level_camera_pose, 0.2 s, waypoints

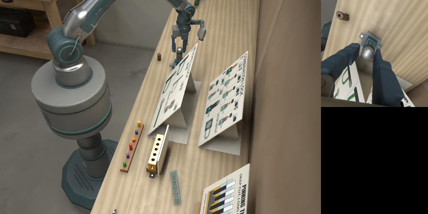R 111 1073 1296, 0 100 -1, 100 0 3, 38. Base. Camera 1200, -1 77 64, 100 1 0
R528768574500600499600500503038 B500500500

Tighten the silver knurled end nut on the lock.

R526768578500600500561499579038 B500499500
